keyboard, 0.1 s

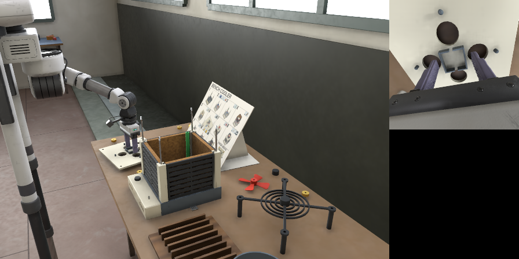R -301 684 1396, 0 100 0, -58 0 82, 65. Base. Camera 725, -1 40 92, 100 2 0

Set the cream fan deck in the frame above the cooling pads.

> f1
